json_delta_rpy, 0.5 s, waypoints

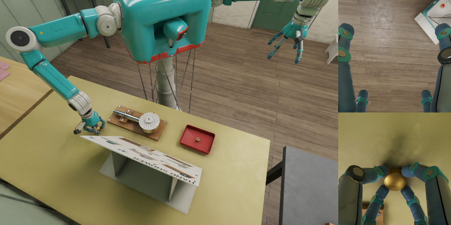R 254 -505 16, 0 -1 -100, -100 3 -1, 31, tips 0 -22 123, 22 0 123, 0 22 123, -21 0 123. L 466 348 326, -1 0 -100, 0 -100 0, 126, tips 0 73 123, 73 0 123, 0 -73 123, -73 0 123. Base. Camera 846 -366 792, -54 24 -81, 44 90 -2

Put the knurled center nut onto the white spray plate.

{"right": {"position": {"x": 0.1, "y": -0.4, "z": 9.0}, "grip": 0.08, "thumb": {"thumb_x": 0.0, "thumb_y": 11.2, "thumb_z": -4.5}, "index": {"index_x": -15.8, "index_y": 0.0, "index_z": -6.4}, "middle": {"middle_x": 0.0, "middle_y": -15.7, "middle_z": -6.5}, "ring": {"ring_x": 17.3, "ring_y": 0.0, "ring_z": -7.4}}, "left": {"position": {"x": 0.2, "y": 0.0, "z": -0.1}}}
